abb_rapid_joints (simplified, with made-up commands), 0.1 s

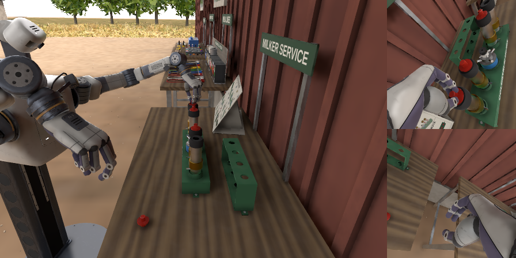R joints 127 67 -97 113 -92 85 -135, 500 -307 334, -1 -1 -100, 100 0 -1, 24, tips 15 27 124, 24 66 125, 6 67 125, -10 40 66, -21 39 59. L joints 70 79 -47 89 99 -75 -22, 536 466 243, 5 0 -100, -86 50 -4, 6, tips 14 -36 123, 24 -56 125, 7 -58 125, -10 -43 56, -22 -42 51. Torso joints 585. Base. Camera 797 -680 641, -20 88 -43, 97 22 1
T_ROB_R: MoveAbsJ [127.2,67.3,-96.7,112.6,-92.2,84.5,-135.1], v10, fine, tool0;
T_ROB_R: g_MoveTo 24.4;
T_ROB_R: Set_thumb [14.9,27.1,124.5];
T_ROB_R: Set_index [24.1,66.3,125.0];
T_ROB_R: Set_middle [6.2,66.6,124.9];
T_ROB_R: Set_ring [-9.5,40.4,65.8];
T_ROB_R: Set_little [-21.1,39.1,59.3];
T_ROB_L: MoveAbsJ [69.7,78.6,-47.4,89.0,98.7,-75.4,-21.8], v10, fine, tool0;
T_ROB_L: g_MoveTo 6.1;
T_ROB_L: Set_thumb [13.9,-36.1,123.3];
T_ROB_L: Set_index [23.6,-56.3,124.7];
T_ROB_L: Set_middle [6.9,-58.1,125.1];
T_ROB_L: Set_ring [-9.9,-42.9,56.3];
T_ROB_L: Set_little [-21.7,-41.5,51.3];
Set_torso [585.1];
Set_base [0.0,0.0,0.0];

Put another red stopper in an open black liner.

T_ROB_R: MoveAbsJ [127.2,66.8,-96.7,112.1,-92.1,84.6,-135.1], v20, fine, tool0;
T_ROB_R: Set_thumb [14.4,26.7,124.5];
T_ROB_R: Set_index [24.1,67.3,125.8];
T_ROB_R: Set_middle [6.2,66.7,124.8];
T_ROB_R: Set_ring [-9.6,40.4,65.9];
T_ROB_R: Set_little [-20.9,39.1,59.4];
T_ROB_L: MoveAbsJ [69.6,77.9,-47.7,88.3,98.5,-76.3,-21.9], v80, fine, tool0;
T_ROB_L: g_MoveTo 0.0;
T_ROB_L: Set_thumb [18.3,-62.8,111.8];
T_ROB_L: Set_index [20.9,-44.2,119.8];
T_ROB_L: Set_middle [5.7,-44.2,118.9];
T_ROB_L: Set_ring [-10.0,-43.1,56.2];
T_ROB_L: Set_little [-21.1,-40.6,51.9];
Set_torso [584.0];
